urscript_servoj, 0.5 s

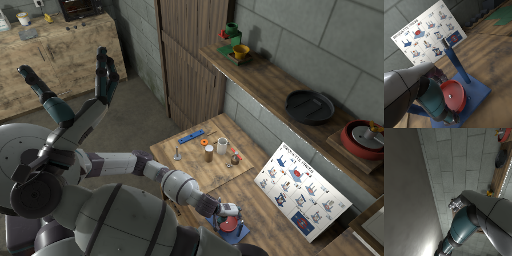R joints 123 31 -23 140 -128 83 6, 231 -14 1047, 1 80 60, 100 2 -5, 119, tips 21 -14 152, 30 130 154, 6 130 155. L joints 58 17 -67 100 15 -85 64, 653 -111 49, -1 0 -100, -100 7 1, 91, tips 22 -3 154, 30 -116 155, 6 -113 155. Torso joints 541. Base. Camera 248 -516 1331, 31 61 -73, 89 -46 -1
servoj([2.1550, 0.5408, -0.3978, 2.4507, -2.2362, 1.4419, 0.1110]) # right
rq_move(0) # right
set_thumb([0.021, -0.014, 0.152]) # right
set_index([0.030, 0.130, 0.154]) # right
set_middle([0.006, 0.130, 0.155]) # right
servoj([1.0042, 0.2980, -1.1752, 1.7484, 0.2582, -1.4849, 1.1177]) # left
rq_move(60) # left
set_thumb([0.022, -0.003, 0.154]) # left
set_index([0.030, -0.116, 0.155]) # left
set_middle([0.006, -0.113, 0.155]) # left
set_torso([0.541])
set_base([0.000, 0.000, 0.0000])

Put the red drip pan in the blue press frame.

servoj([0.9935, 0.2936, -1.1819, 1.7300, 0.2457, -1.4698, 1.1175]) # left
rq_move(92) # left
set_thumb([0.023, -0.026, 0.154]) # left
set_index([0.029, -0.099, 0.156]) # left
set_middle([0.006, -0.107, 0.155]) # left
set_base([0.000, 0.000, -0.0001])
